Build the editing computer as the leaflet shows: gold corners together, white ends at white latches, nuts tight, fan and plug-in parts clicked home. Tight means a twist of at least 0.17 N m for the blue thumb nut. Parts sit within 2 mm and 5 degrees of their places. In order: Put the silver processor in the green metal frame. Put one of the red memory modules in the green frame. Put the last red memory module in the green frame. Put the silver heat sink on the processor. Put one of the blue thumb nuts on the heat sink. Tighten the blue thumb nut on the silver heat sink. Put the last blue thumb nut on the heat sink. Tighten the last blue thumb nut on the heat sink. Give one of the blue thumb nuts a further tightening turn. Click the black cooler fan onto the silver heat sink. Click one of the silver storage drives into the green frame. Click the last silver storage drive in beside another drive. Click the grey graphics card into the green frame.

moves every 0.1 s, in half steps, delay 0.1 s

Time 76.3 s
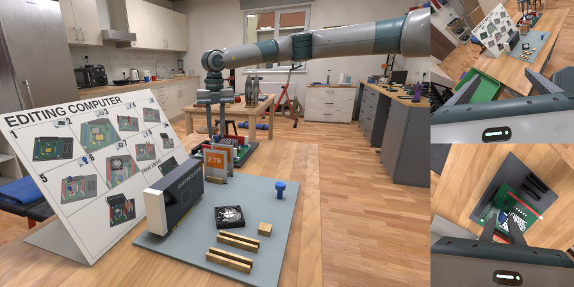C519 R499567462500600500598500517032e581489484 L498505252464562570593520530128e603478182

R503498502499348502500
R502500501500348500500e494498494
R502500501500348500500
R502498501500350500500
R503500502499350502500
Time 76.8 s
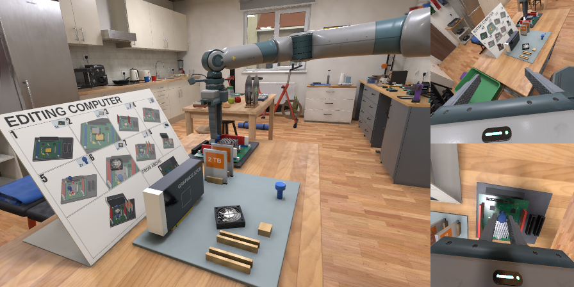C519 R499567463500600500541500591032e581489484 L498505252464562570593520530128e603477182

R503498502499350502500
R502498501499348502500
R503498499500348500500
R503498499500348500500
R503498499500350500500e492496495
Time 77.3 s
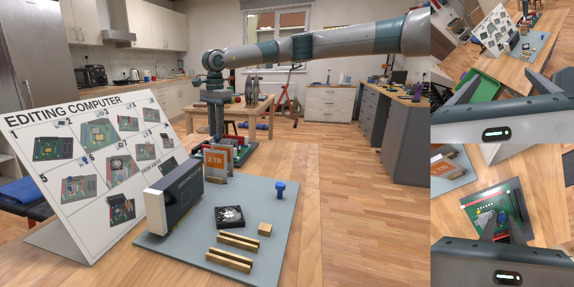C519 R499567463500600500431500572032e581489485 L498505252464562570593520530128e603477182

R502498501500350500500
R502498501500350500500
R503498502500348500500
R503500502500348500500
R503500502500348500500
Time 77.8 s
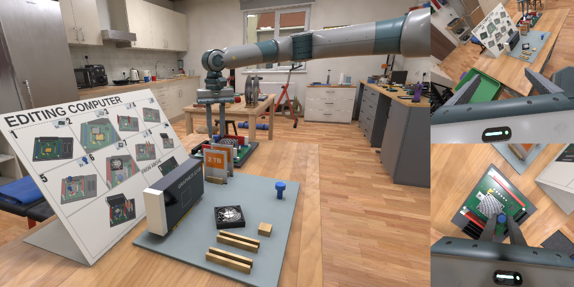C519 R499567462500600500404500473032e581489485 L498505252464562570593520530128e603478182

R502500501500350500500
R502498501500352500500e498498496
R502498501500362500500
R502498501500378500500
R502498501500418500500
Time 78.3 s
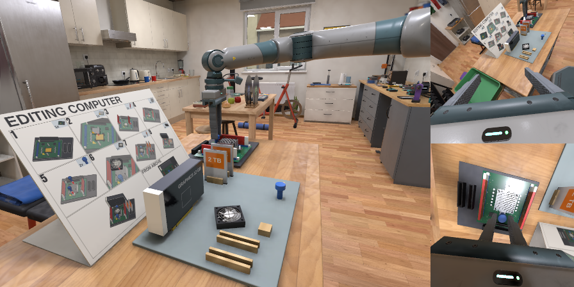C519 R499567463500600500477500403032e581489485 L498505252464562570593520530128e603477182

R502498501500456500500
hold
hold
hold
hold
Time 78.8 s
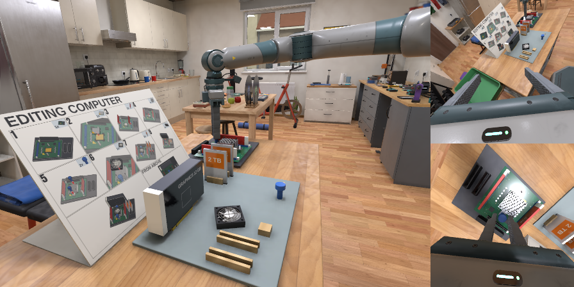C519 R499567463500600500513500401032e581489485 L498505252464562570593520530128e603477182

R504500500500536500468
R504500500500574500500
R503500502500612500500
R503500502500634500500
R504500500500644500500e493498496
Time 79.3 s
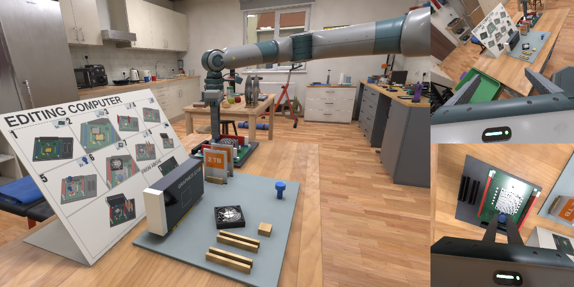C519 R499567463500600500471500404023e581489485 L498505252464562570593520530128e603477182

R504500500500650500500
R503500499500650500500
R503500499500652500500
R503500499500650500500
R503500499499652502500
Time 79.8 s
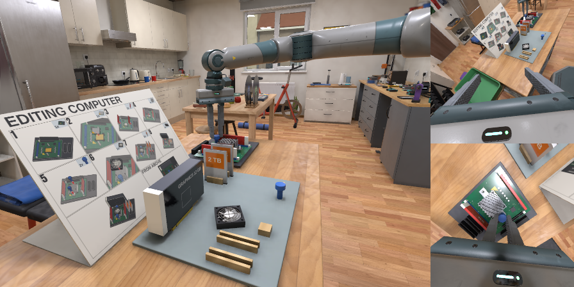C519 R499567463500600500402500479022e581489485 L498504252464562570593520530128e603478182

R503500499499650502500
R501500498499652502500e493498496
R500500500499650502500
R500500500499652502500
R500500500499650502500
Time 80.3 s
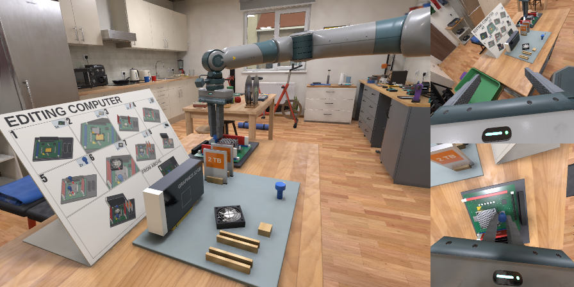C519 R499567463500600500427500569022e581489485 L498504252464562570593520530128e603477182

R500500500500652500500
R500500500500652500500
R499500502500652500500
R499500502502650501500e499496497
R499500502502650501500
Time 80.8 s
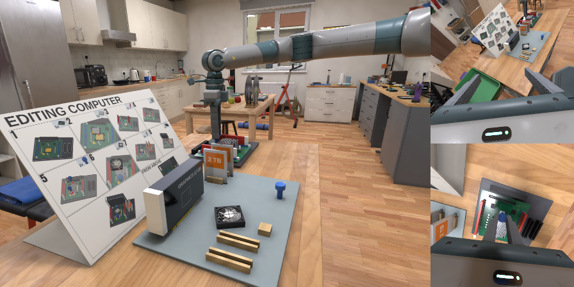C519 R499567462501600500537500593022e581489485 L498505252464562570593520530128e603477182

R499500502502650501500
R501500503502652501500
R501500503502652501500
R501500503500652500500
R501500503500652500500e492498495
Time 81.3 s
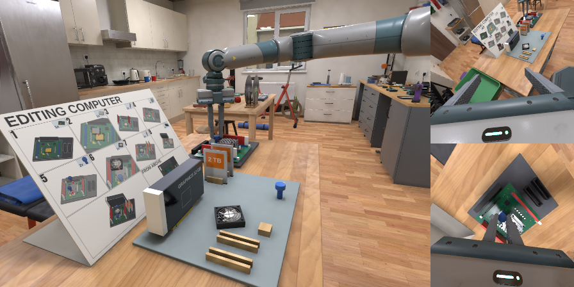C519 R499567462500600500599500512022e581489485 L498505251464562570593520530128e603476182

R501500503500650500500
R501500503500638500500
R502500504500622500500
R503500502500582500500
R503500502500544500500
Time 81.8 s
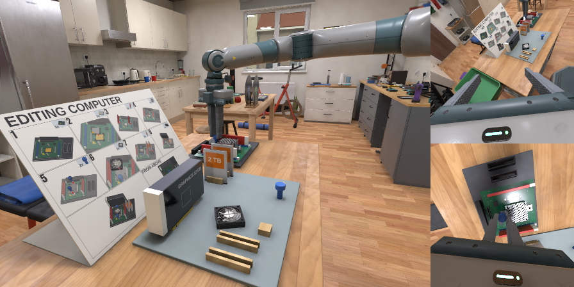C519 R499567462500600500565500424022e581489485 L498505251464562570593520530128e603477182

hold
hold
hold
hold
R503500502500500500519
hold
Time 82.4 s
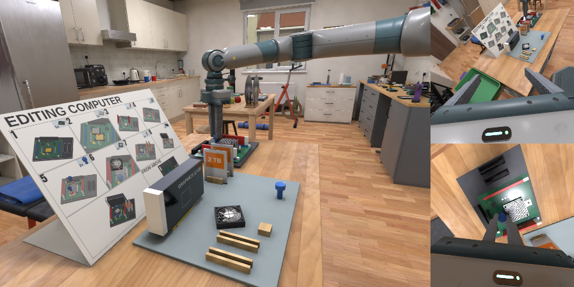C519 R499567462500600500555500417022e581489485 L498505251464562570593520530128e603477182

hold
hold
R502494501
R502488501
R503476499
R505462496501498503500
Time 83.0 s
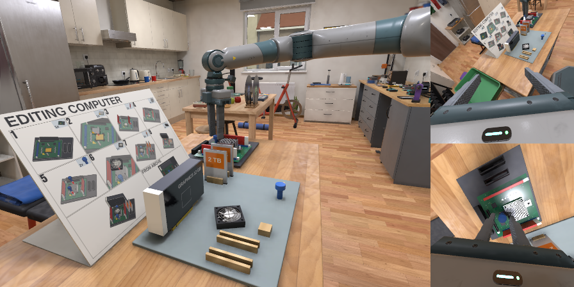C519 R499567463500600500555500417041e581489485 L498505252464562570593520530128e603477182

R507448485503488507500
R513438473506476513500
R518440452510456521500
R526448433515438529500
R531460418522418533500e538474526
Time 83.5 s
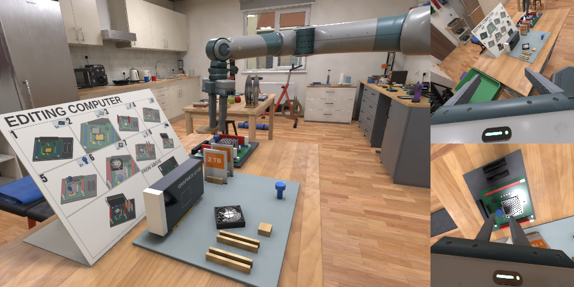C519 R500557459494600503564506424041e584484488 L498505252464562570593520530128e603477182

R537474405528404534500 Le497502501
R541484398533394530500
R544492393535390523500
R547498393536390514500
R548502391537388505500
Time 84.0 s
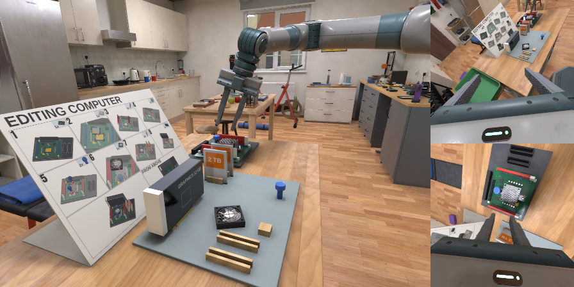C519 R507552439467594509592534483041e591480492 L498505251464562570593520530128e603477182

R551504390537388498500e467484477
R552508389538388493500e456478465 Le496504500
R554510390535388489500e450470459
R556514391534388484500
R559516393531388477500
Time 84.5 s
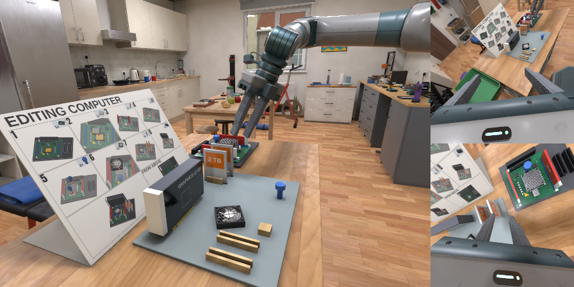C519 R517553416461592504573528563041e584476487 L498505252464562570593520530128e603476182

R560518391528388471500
R563524393524390466500e428480423
R564532396519394460500e424488411
R559538405513406461500
R553542417509422463500
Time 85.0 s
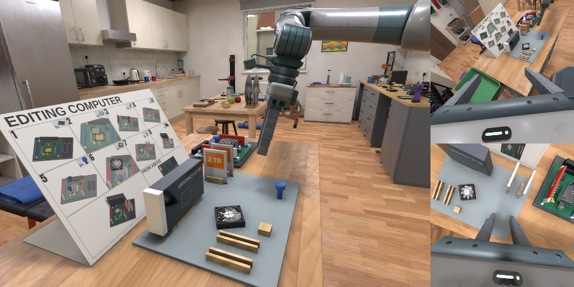C519 R529558394480598499507502600041e570472473 L498505252464562570593520530128e603476182

R543542437506442473500
R530538457503460481500
R518528476500478488500
R511516490
R507508497
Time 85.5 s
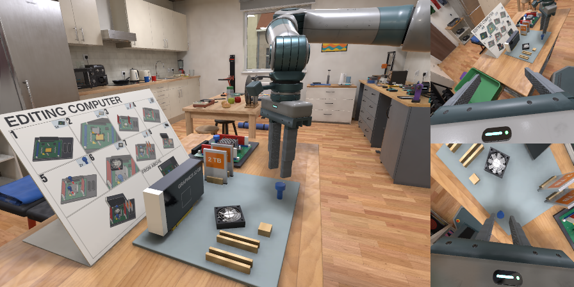C519 R537565382499600500467499594041e561476460 L498505251464562570593520530128e603476182

R503502499
hold
hold
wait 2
R502504501
R502510501
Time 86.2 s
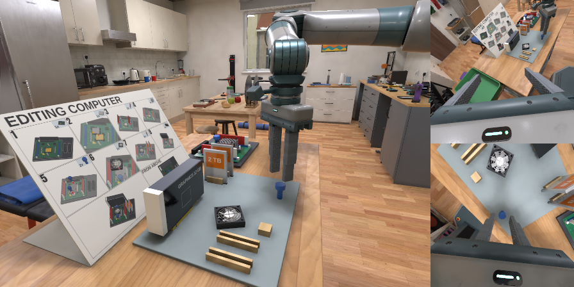C519 R538567380500600500465500594041e560477459 L498505251464562570593520530128e603477182

R502520501501498503500
R502528501
R503532502
R503532502
R503526502
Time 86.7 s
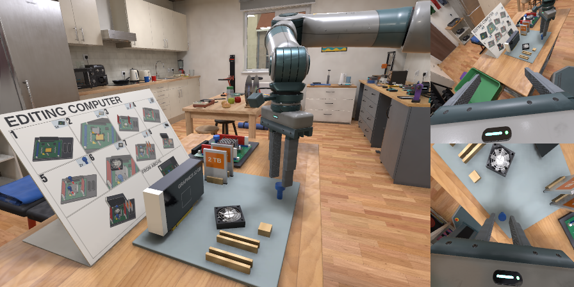C519 R538572380499600500464500593041e560480459 L498505251464562570593520530128e603477182

R502518501
hold
hold
hold
hold
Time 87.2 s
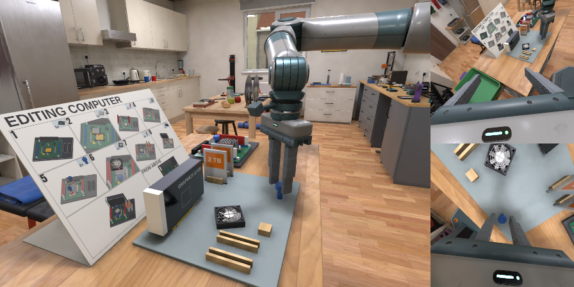C519 R537575380499600500464499593041e559482459 L498505252464562570593520530128e603477182

R503498502500500500460
R503498502500500500460
R502498501500500500463
hold
R502496501
R503488502
R502474504500498500500
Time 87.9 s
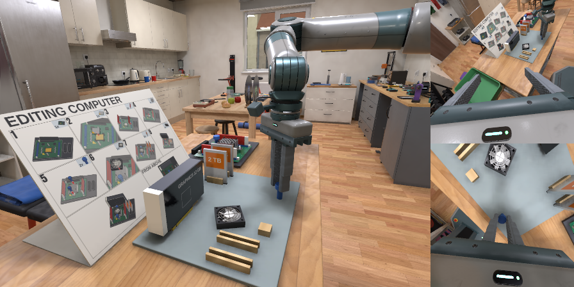C519 R537575380499600500464499593023e559482459 L498505252464562570593520530128e603477182

R500456507499496502500e506468506
R495440518498486506500e516456520
R491424532500470514500e528446537
R485420550502450523500e541444550
R479422567507428530500e555446563
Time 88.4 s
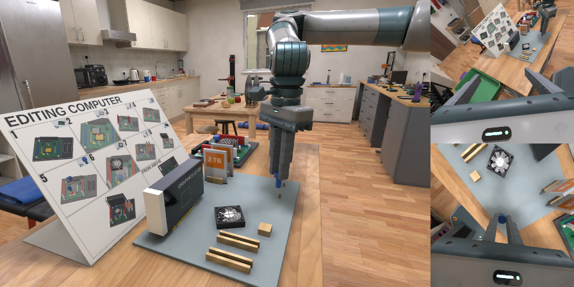C519 R537567383496600500458499591023e562476462 L498505251464562570593520530128e603477182

R472434582513408535500e565452572
R470446592523394538500e573462575
R469458597532386535500e574468573
R471468600541382529500e572470565
R473474599549382520500e564468553
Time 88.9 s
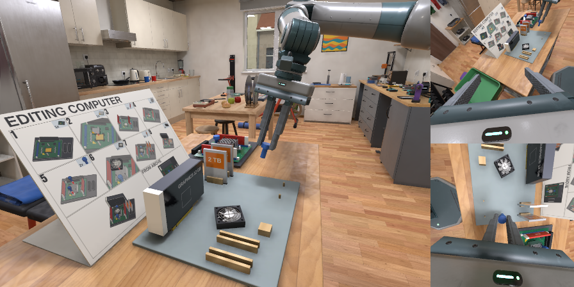C519 R531554399472596500415476547023e575466477 L498505252464562570593520530128e603477182

R475480598552382512500e560468543
R479484596553384503500e557454534
R480486594553388496500e549454524
R482488591549394491500e543458518
R486492586545398486500e537470516
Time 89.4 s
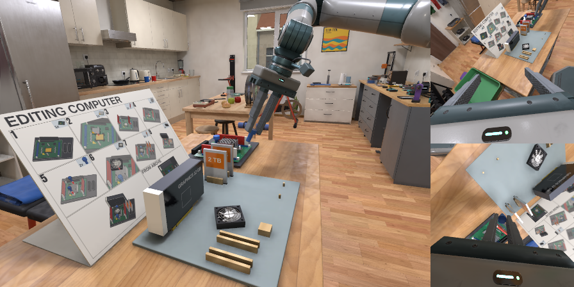C519 R525550419462593504415467459023e588458486 L498505252464562570593520530128e603476182

R486496581541402481500e527476510
R489500576534406477500e521484508
R491502573527412472500e515492507
R494504569521414471500e507508507
R494510569516416468500e504540517
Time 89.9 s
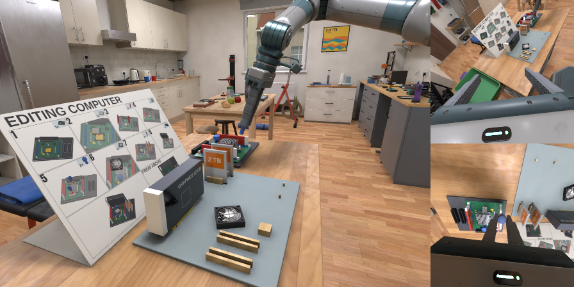C519 R522549435471596506461495408023e595453489 L498505252464562570593520530128e603477182

R494520569508416465500e495566518
R496534569504420464500e486580515
R496546562499430468500
R499552549497444475500
R500552533498464485500
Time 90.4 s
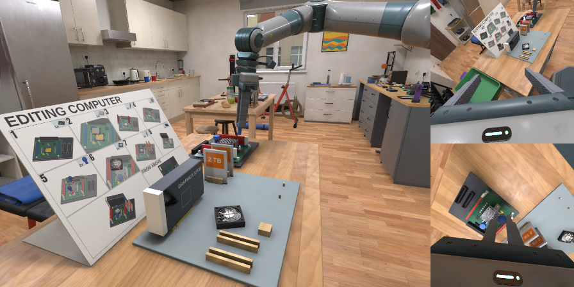C519 R520553448491600502513503401023e594464492 L498505252464562570593520530128e603476182

R501542517500480493500
R502526508
R502512504500498500500
hold
hold
